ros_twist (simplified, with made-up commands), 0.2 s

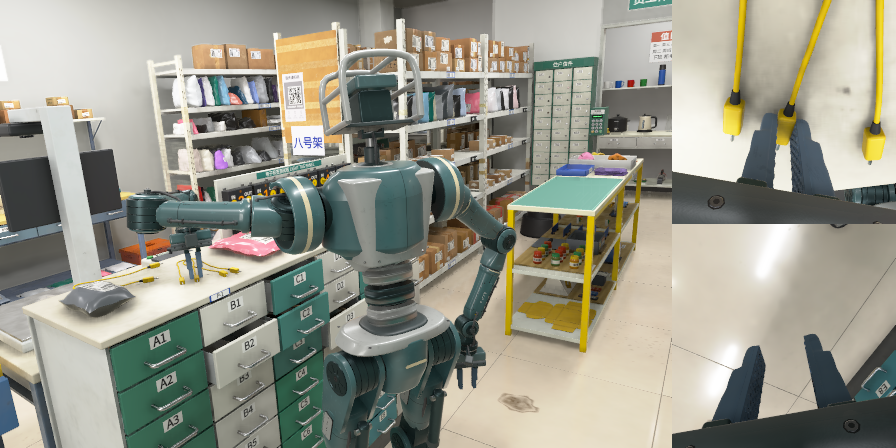R 93 -379 584, -1 -1 -100, 44 90 -1, 34. L 375 382 1065, -26 4 -96, -15 -99 0, 13. Base. Camera -988 679 1515, 85 -47 -24, -50 -86 -6

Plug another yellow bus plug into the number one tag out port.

right_twist: {linear: {x: 0.000, y: 0.000, z: 0.000}, angular: {x: 0.00, y: 0.00, z: 0.00}}
right_gripper: {position: 0.034}
left_twist: {linear: {x: 0.003, y: -0.004, z: 0.023}, angular: {x: 0.00, y: 0.00, z: 0.04}}
left_gripper: {position: 0.000}
cmd_vel: {linear: {x: 0.000, y: 0.000}, angular: {z: 0.00}}
